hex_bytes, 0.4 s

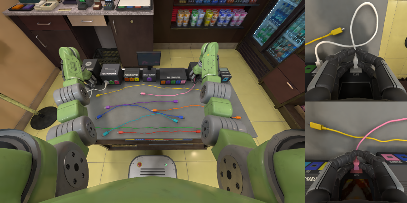R 321 624 578, 0 100 2, -100 0 -5, 0, tips 18 -3 146, 18 5 147, -18 13 146, -18 -12 146. L -450 626 528, 0 100 -1, -100 0 3, 0, tips 18 5 147, 18 -9 147, -18 -11 146, -18 10 145. Base. Head 0 58. Camera 668, 0 85 53, 100 0 0

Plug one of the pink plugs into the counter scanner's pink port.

7A47F57E77FF7F4800FFF8008008008008008008008008008008008007AA8027E9800800800FFF8008008008008008008008008008008008007FC7FD7FF800800
